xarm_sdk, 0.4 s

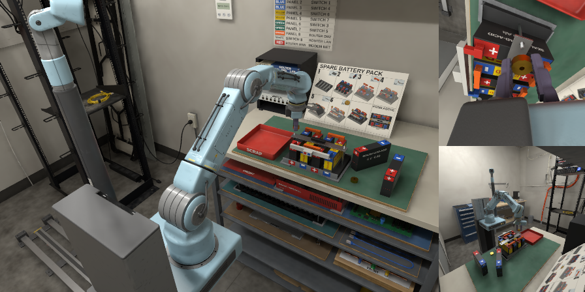R 693 -46 163, 0 0 -100, 86 50 0, 25. Base. Camera -374 -525 836, 64 54 -54, 60 -80 -9
arm.set_servo_cartesian([693.3, -45.8, 163.2, 179.9, 0.1, 120.3])
arm.set_gripper_position(290)
base.move(0.0, 0.0, 0.0)

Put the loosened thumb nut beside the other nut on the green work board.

arm.set_servo_cartesian([679.3, -95.5, 167.3, 179.9, 0.1, 96.4])
arm.set_gripper_position(0)
base.move(0.0, 0.1, 0.0)
